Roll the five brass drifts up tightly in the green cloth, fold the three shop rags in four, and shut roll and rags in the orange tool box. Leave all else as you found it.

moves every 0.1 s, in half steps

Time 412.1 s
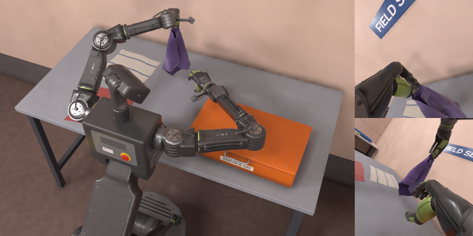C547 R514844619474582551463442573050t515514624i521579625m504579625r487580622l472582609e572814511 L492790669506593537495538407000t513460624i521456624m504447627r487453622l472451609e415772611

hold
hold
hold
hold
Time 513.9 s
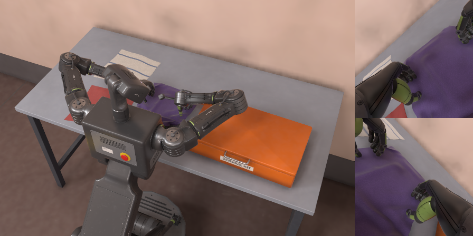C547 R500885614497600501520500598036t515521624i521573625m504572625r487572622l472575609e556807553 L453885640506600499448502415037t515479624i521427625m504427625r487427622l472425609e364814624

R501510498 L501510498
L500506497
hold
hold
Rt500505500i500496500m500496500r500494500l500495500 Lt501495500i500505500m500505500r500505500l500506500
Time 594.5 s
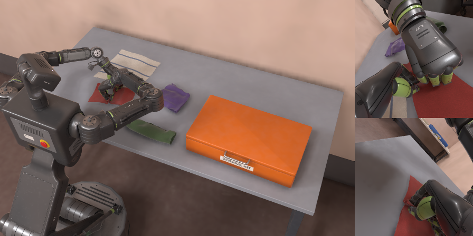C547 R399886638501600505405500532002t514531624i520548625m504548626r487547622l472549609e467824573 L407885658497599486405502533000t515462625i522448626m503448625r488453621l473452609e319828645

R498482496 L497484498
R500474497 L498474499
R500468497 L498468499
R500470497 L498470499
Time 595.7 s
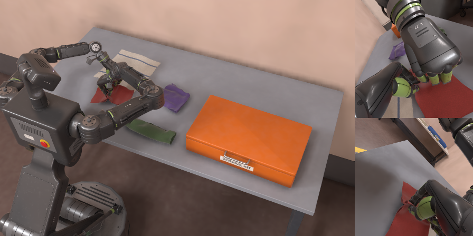C547 R399876638501600505405499532001t514532624i520548625m504548626r487547622l472549609e468819573 L406876658497599486406501533000t515462625i522449626m503448625r488453621l473452609e318824646

R500470497 L498470499
R500454497 L500452497e497470500
R498444496e499468502 L500442497
R498440496 L498440496e499472502
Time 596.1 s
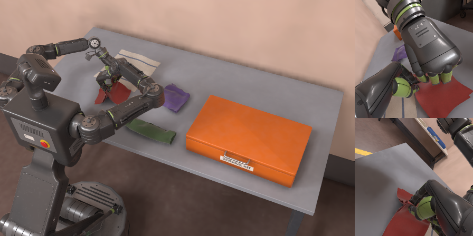C547 R399868638501600505405500532001t514532624i520548625m504548626r487547622l472549609e469815572 L406868658497599486405501533000t515461625i522449626m503448625r488453621l473452609e317818646

R497438498 L500440497e501476498
R497448493498502499500 L495448497
R495440494e494462501 L496438495
R488440489 L486440488500502500500
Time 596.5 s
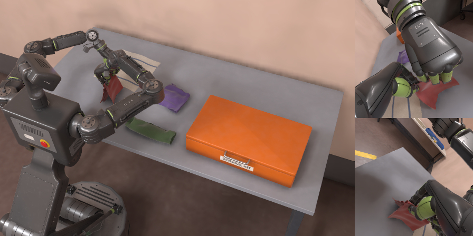C547 R399856637501600505406500533001t514532624i520548625m504548626r487547622l472549609e468808572 L406855657497599486405501533000t515461625i522449626m503448625r488453621l473452609e317813646

R478440482500502500500 L480438483
R471444475500504500500 L474444477500504500500
R468454473500504500500 L470454474
R466472471 L466470471500502500500
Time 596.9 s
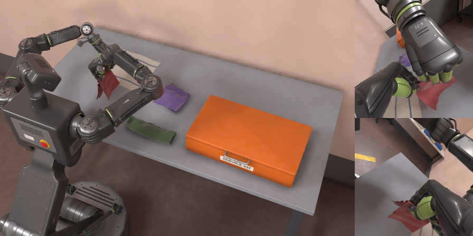C547 R394844633501600505406500535001t514532624i520548625m504548626r487547622l472549609e467802571 L401843653497599486406502535000t515461625i522449626m503448625r488453621l473452609e311808646

R465486470500502500500 L466486471500502500500e463490501
R463494469 L465494470500504500500e461494500
R461496468500502500500 L463496469e461500500
R459498464499504502500 L459498464e455502498
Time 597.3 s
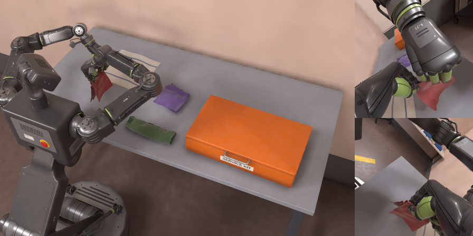C547 R386842627501600505407500536001t514532624i520548625m504548626r487547622l472549609e466798571 L394842647497599487407502537000t515461625i522448626m503448625r488453621l473452609e302806646

R457496460 L458498463498502499500e453500497
R454498458500502500500 L454500461e450500494
R453498459 L454500458500502500500
R457500460500502500500 L457500460
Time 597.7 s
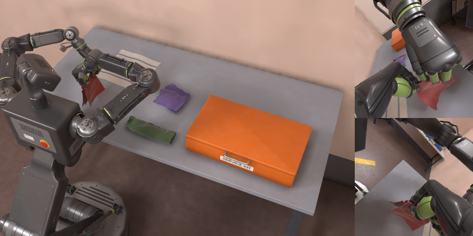C547 R376842619502600505408500538001t514532624i520548625m504548626r487547622l472549609e464794573 L384842638497599487407502538000t515461625i522449626m503448625r488453621l473452609e292806645

R462498464e483476507 L463498466500502500500
R471498472e487478505 L470498474
R479498481 L479498481
R489500488 L491500489
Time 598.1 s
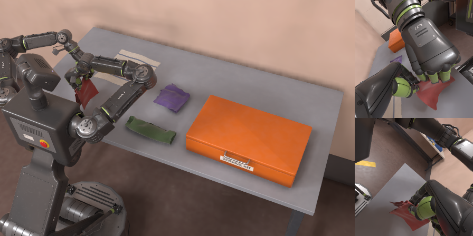C547 R370842613501600505408499539001t514532624i520548625m504548626r487547622l472549609e461790574 L378841633497599487408502538000t515461625i522449626m503448625r488453621l473452609e285806643

L498500496
hold
hold
hold
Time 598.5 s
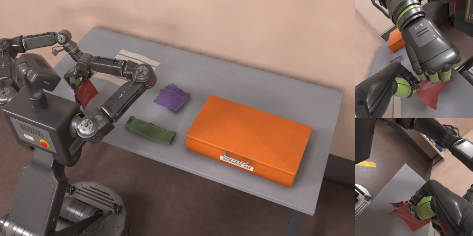C547 R369842612501600505408499539001t513532624i520548625m504548626r487547622l472549609e460790574 L377842632497599487408502538000t515461625i522448626m503448625r488453621l473452609e284806643

hold
hold
hold
hold
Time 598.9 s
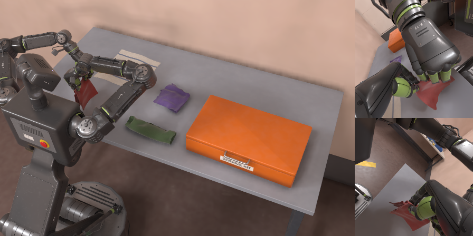C547 R369842612501600505408499539001t513532624i520548625m504548626r487547622l472549609e460790574 L377842632497599487408502538000t515461625i522448626m503448625r488453621l473452609e284806643

hold
hold
hold
hold
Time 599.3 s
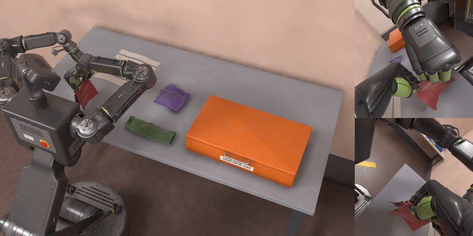C547 R369842612501600505408499539001t513532624i520548625m504548626r487547622l472549609e460790574 L377842632497599487408502538000t515461625i522448626m503448625r488453621l473452609e284806643

hold
hold
hold
hold
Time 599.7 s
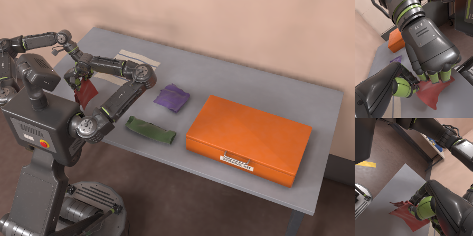C547 R369842612501600505408499539001t513532624i520548625m504548626r487547622l472549609e460790574 L377842632497599487408502538000t515461625i522448626m503448625r488453621l473452609e284806643

R493502500500500503500 L493502500500500503500
R484506501503500507500 L486506502503500507500
R476510503505500511500 L477510506505500511500
R471514506505500513500 L470514508505500513500
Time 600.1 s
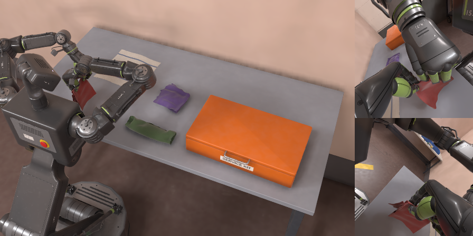C547 R366844613497600507408494539001t513532624i520548625m504548626r487547622l472549609e460791576 L374843633492599488408497538000t515461625i522448626m503448625r488453621l473452609e283806643

R468516507505500513500 L467516509507500515500
R467516509507500515500 L469516510507502515500
R471514506507502515500 L473514508505502513500
R475512504505502511500 L477512506505500511500
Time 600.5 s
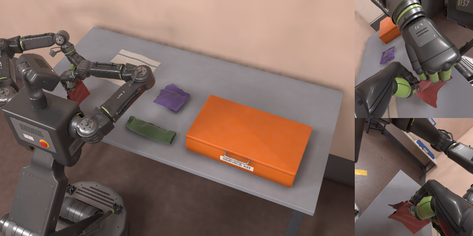C547 R358848616486598511409483539001t513532624i520548625m504548626r487547622l472549609e458796579 L366847636481598493409485539000t515461625i522448626m503448625r488453621l473452609e281806642

R482508502504500508500 L482508505504500508500
R488508499503500507500e497506505 L489506502503500507500
R502510497 L502508497502500504500
R516516492 L517514490e512496504
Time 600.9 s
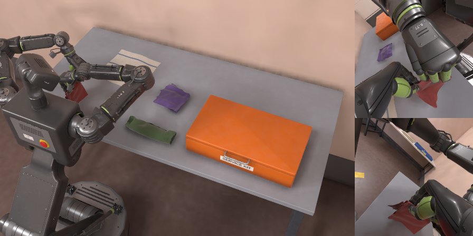C547 R356850617483598513410479538001t513532624i520548625m504548626r487547622l472549609e458797580 L364849636478597494409481538000t515461625i522448626m503448625r488453621l473452609e281806642

R530524485 L530524485
R541528480 L541528480
R548528477 L547528479
R548522477 L548524477
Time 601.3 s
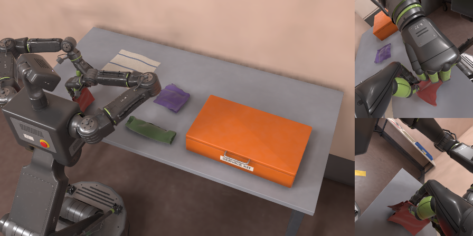C547 R365856613482598513410479538001t513532624i520548625m504548626r487547622l472549609e465802575 L373856632477597494410481538000t515461625i522448626m503448625r488453621l473452609e288806644

R549520476 L551520477
R549518476e538512453 L551518477
R548518477e536514452 L549518476
R548522477e536516449 L548520477
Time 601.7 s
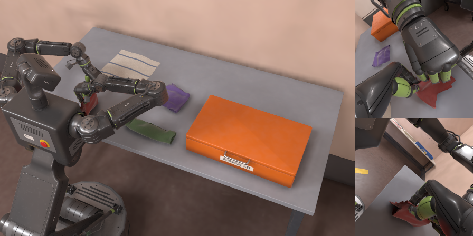C547 R376861608482598513410479538001t513532624i520548625m504548626r487547622l472549609e473805565 L384860628477597494410481538000t515461625i522449626m503448625r488453621l473452609e298808646

R545526478e529518452 L545524478e547502503
R543528481e528520454 L541528480
R541532483e524524456 L540532482
R540536482e520522458 L540536482
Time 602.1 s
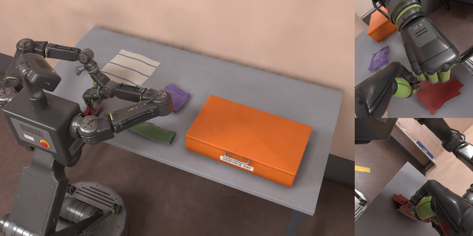C547 R385868604482598513410479539001t513532624i520548625m504548626r487547622l472549609e479810554 L394867624477597494410481538000t515461625i522449626m503448625r488453621l473452609e309809647

R538536480 L540534482
R538534480 L538534480
R540536482500500497500 L537536479498500496500
R539536483497500493500 L537534482497500493500
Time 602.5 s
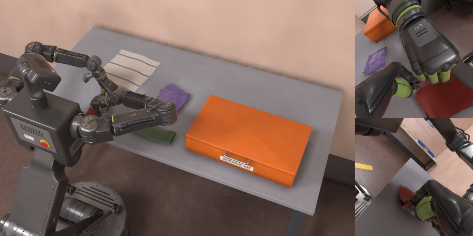C547 R395876600483598512410480539001t514532624i520548625m504548626r487547622l472549609e483815545 L403876620478597493409483538000t515461625i522449626m503448625r488453621l473452609e318814646

R539534483497500490500 L537534482499500492500
R537530482497500490500 L537532482497500490500
R534524483496500492500 L534524483497500490500
R529516486496500492500 L530514485497500490500
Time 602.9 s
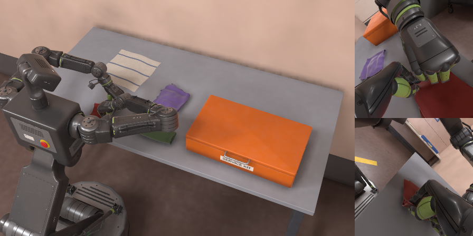C547 R403882596489599510409486539001t514532624i520548625m504548626r487547622l472549609e484817538 L411882616484598491409489539000t515461625i522449626m503448625r488453621l473452609e324820645

R522510489497500490500 L524508487497500490500
R516504492497500493500 L517506493499500492500
R509500494498500496500 L508502496
hold
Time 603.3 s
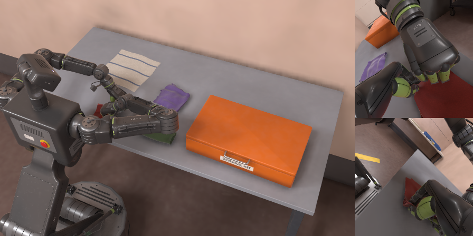C547 R407884595493599508409490539001t514532624i520548625m504548626r487547622l472549609e485817535 L415883615488599490408493539000t515461625i522449626m503448625r488453621l473452609e326823644

Lm501505498
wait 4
L496498499
hold
hold
hold
Rt503514496i500493497m500496497r500502500l500503501 Lt502483494i498510496m500503498r500497501l499497500
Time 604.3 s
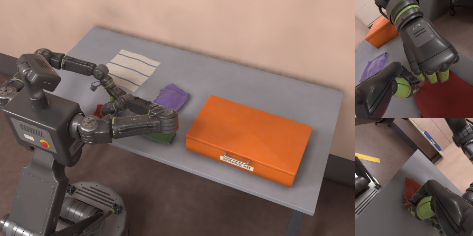C547 R407884595493599508408491539001t514532624i520548625m504548626r487547622l472549609e485817535 L415883615488599490408493539000t515461625i522449626m504448625r488453621l473452609e326823644

Rt502504499i501508502m500508500r500508500l498512502 Lt501497498i499497500m500493500r499488501l497490501
Rt502492501i501519502m500518501r499520502l499519501 Lt500513500i499484501m500484500r499478501l498479501
Rt501487501i500521501m500520500r500521500l499522500 Lt500519500i499480500r500477500l500478500
Rt500486501i500519499m500514499l502515499 Lt500520500i500481500m500485500r501485499
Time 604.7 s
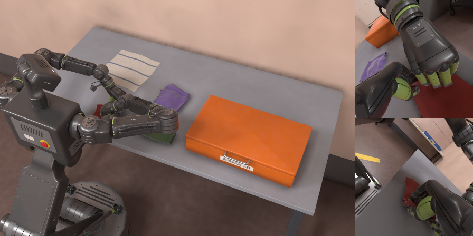C547 R407884595493599508408491539021t515527624i521563627m504563626r487564623l471567611e485817535 L415883615488599490408493539020t515470625i521436627m504435625r487434623l471433610e326823644

Rt500493500m500510499r501509498l502509499 Lt500510500i500491499m500492500r501493499l502492499
Ri500504499r500505499 Li500497499l501496499
hold
Ll500499500
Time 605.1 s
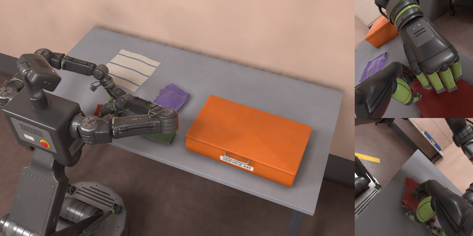C547 R407884595493599508408491539038t515520624i521573625m504573625r487574621l472576610e485817535 L415883615488599490408493539039t515480625i521427625m504427625r488427622l472424609e326823644

hold
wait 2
R496482499500500497500 L497480500498500499500e496486502
R497462498499500494500e499478502 L497462500498500496500
R497446498497500493500e497468505 L497448500497498493500
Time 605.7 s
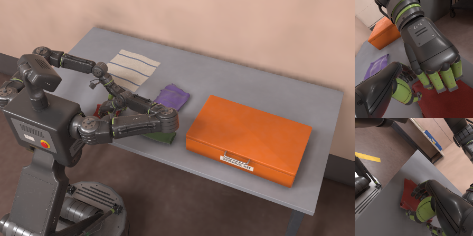C547 R407878595496600508408493539038t515520624i521573625m504573625r487574621l472576610e485815535 L415878615490599489408495539039t515480625i521427625m504427625r488427622l472424609e325820645

R497442500497504493500e499464502 L495442504496496492500
R500452503498510496500 L485450511499490494500
R507460507498516499500 L475458522501484498500
R516468512497518500500 L460470533500482500500
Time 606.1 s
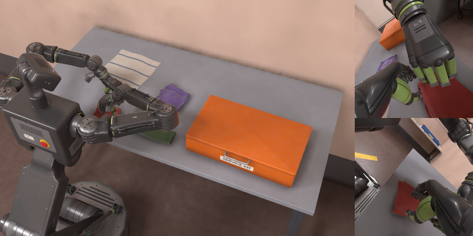C547 R408869596498600506412496547038t515520624i521573625m504573625r487574621l472576610e485809534 L411868618495599488405498531039t515480625i521427625m504427625r488427622l472424609e319815646

R522470518497518500500 L449470545500482500500
R527474524498518499500 L439474552501482498500
R529476528500518500500 L433476560501482498500
R530480531500520500500 L432480562500482500500
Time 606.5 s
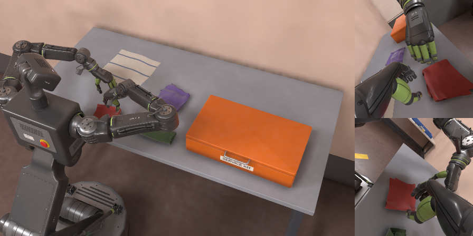C547 R414864601498600505419496559038t515520624i521573625m504573625r487574621l472576610e485808531 L398863630497599488401500517039t515480625i521427625m504427625r488427622l472424609e303812647

R530482534498520499500 L436482563500482500500
R528484537498518499500 L443486560502480501500e438488491
R524486539500518500500e496486512 L453488557502480501500
R521490539500522500500 L466488552503478500500
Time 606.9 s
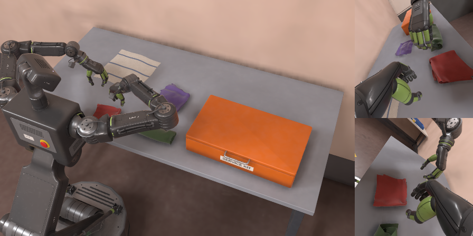C547 R421861609499600504429496570038t515520624i521573625m504573625r487574621l472576610e484806532 L387861643499599488400499502039t515480625i521427625m504427625r488427622l472424609e290811645

R517490541500526500500 L475490549503476500500
R515492545502528501500 L481492548503472500500
R517492549502530501500 L484492547503470500500
R517492549502528501500 L485492548503470500500
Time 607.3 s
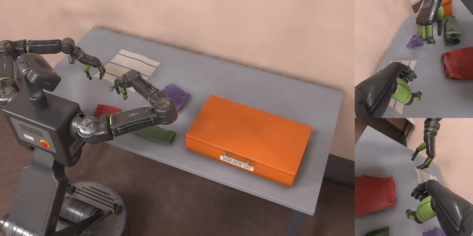C547 R425860620499600504445496583038t515520624i521573625m504573625r487574621l472576610e483804537 L383859654502599490402500481039t515480625i521427625m504427625r488427622l472424609e284809644

R516492550502530501500 L489492551503472500500
R515492555502530501500 L490494552504472498500
R515494559502530501500e484482543 L490494552506470499500
R515494562502530501500e482484546 L492494553504470501500e503486500
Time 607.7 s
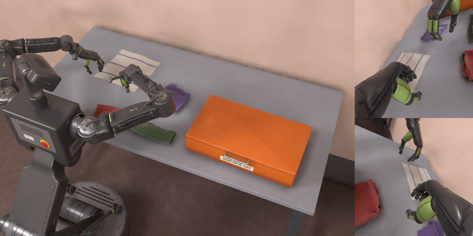C547 R428859632499600505465495594038t515520624i521573625m504573625r487574621l472576610e481801545 L381858666505600493408501460039t515480625i521427625m504427625r488427622l472424609e283808643

R514492564502530501500 L495494555503470500500e507484500
R514494566500530503500 L499492558504470498500
R514494571502530501500 L500494556504470498500
R513494572502528501500 L502496556503470500500
